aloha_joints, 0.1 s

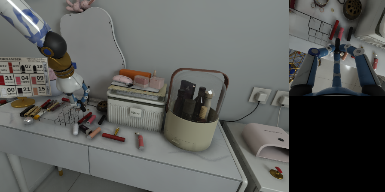R joints 20 27 11 114 33 28 22, 549 -9 136, 32 28 -90, 50 -86 -9, 13, tips 0 -14 147, 13 7 147, -13 8 147. Torso joints 502. Base. Camera 370 -594 419, 63 67 -39, 75 -65 9
[0.357, 0.466, 0.198, 1.985, 0.571, 0.491, 0.392, 0.09, 0.000, -0.014, 0.147, 0.013, 0.007, 0.147, -0.013, 0.008, 0.147, 0.502, 0.000, 0.000, 0.000]

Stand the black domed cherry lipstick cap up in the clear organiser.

[-0.026, 0.536, -0.031, 1.768, 0.210, 0.737, 0.965, 0.00, 0.000, -0.009, 0.145, 0.007, 0.004, 0.144, -0.007, 0.004, 0.144, 0.503, 0.000, 0.000, 0.000]
